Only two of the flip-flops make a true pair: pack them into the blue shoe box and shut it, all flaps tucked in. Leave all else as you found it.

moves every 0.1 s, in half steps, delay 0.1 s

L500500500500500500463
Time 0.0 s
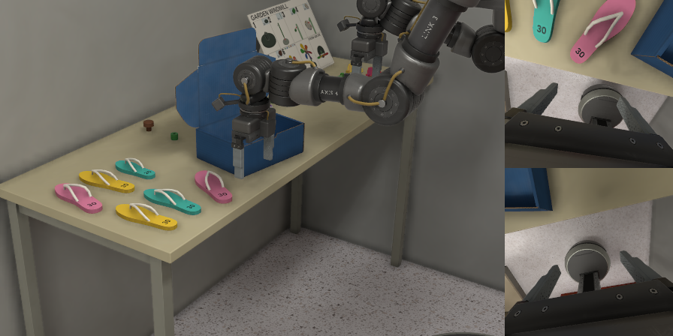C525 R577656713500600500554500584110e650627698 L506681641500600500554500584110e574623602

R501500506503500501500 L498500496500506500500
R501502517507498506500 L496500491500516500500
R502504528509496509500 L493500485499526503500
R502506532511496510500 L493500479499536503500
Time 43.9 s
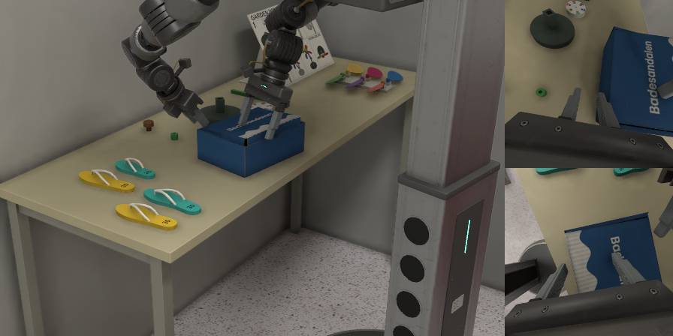C525 R506678687469593482428490569082e569593743 L471680712545576546572500430030e462592634

R502510499486500484500e486492493 L488468497
R502508499490500489500 L493476499
R502504499495500494500
L500498500
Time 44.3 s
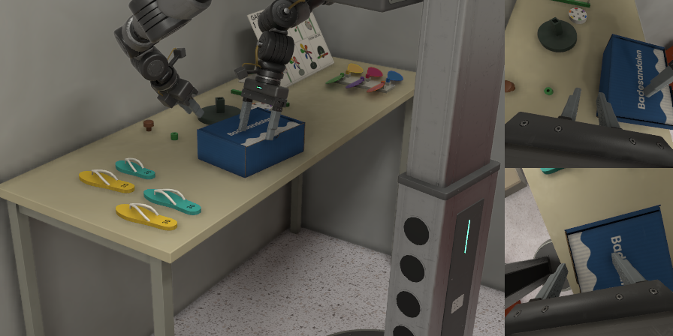C525 R506679687478594473428503569082e566592742 L468674712545576546572499430030e459589630

hold
L500500500
R500498500500500500528 L499496498500500500540
R500476500 L497474488500500500540
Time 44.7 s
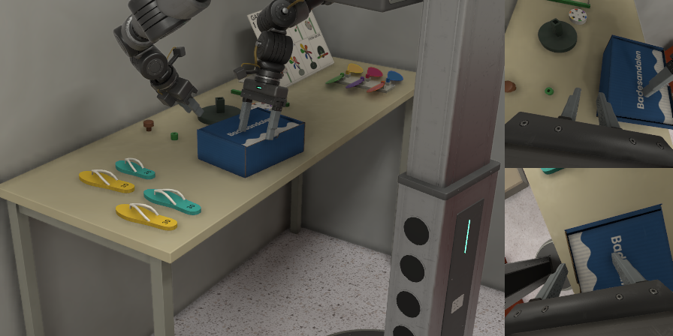C525 R506679687479594473428504569082e566592742 L468674712545576546572499430030e458589630

R503450501 L494450478500500500540
R510420511 L492428464500500500540e458472433
R521404521 L491420458500500500540e457466427
R530398532 L493420452500500500540
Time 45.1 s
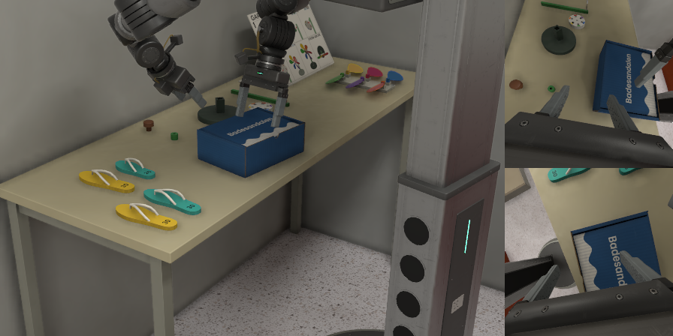C525 R508668688479594473428504569110e566588746 L467663707545577546572500430077e453586622

R535402537 L495426456
R531420534e516448548 L497442464
R523440527 L496458473
R513466514 L499478483
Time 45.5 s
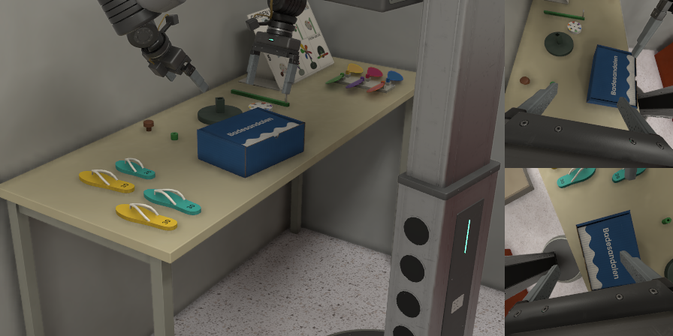C525 R514650694479594473428504569110e570578757 L466650698545577546572500431110e447580609

hold
hold
hold
hold
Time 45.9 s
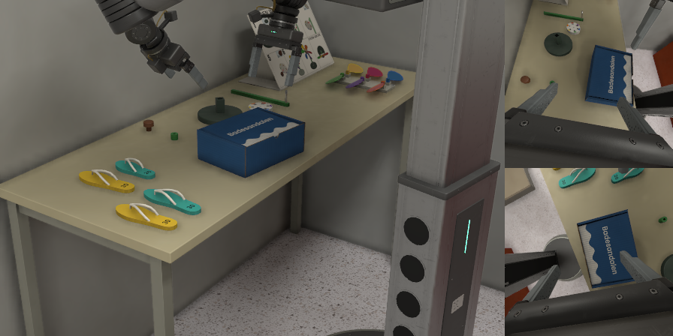C525 R515647696479594473428504569110e570575759 L465648697545576546572500430110e446579606

hold
R500500500 L500498500
hold
hold
hold
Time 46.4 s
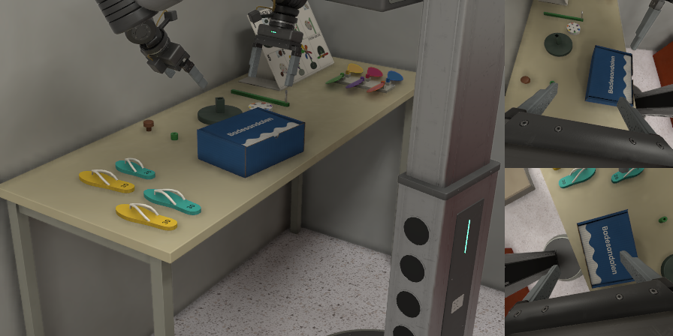C525 R515647696479594473428504569110e570575759 L465648697545576546572499430110e446579607

hold
hold
hold
hold
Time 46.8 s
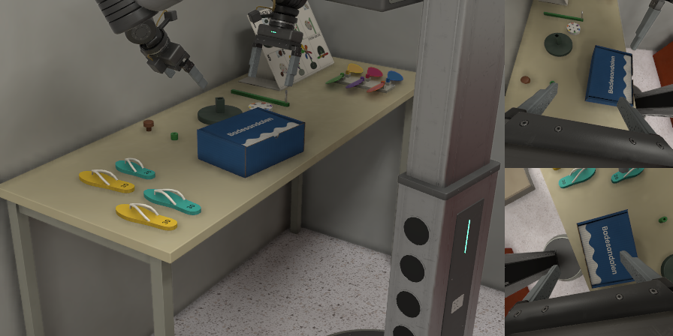C525 R515647696479594473428504569110e570575759 L465648697545576546572500430110e446579607

hold
hold
hold
hold
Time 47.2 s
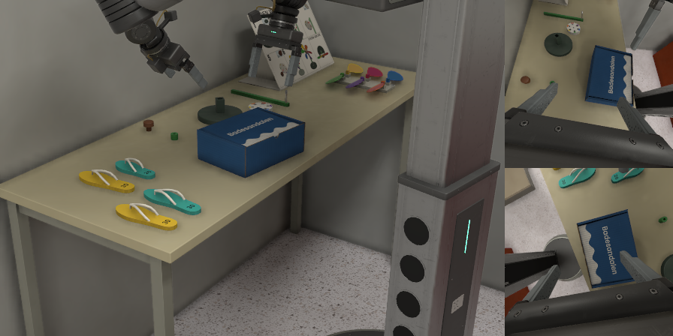C525 R515647696479594473428504569110e570575759 L465648697545576546572500430110e446579607

done
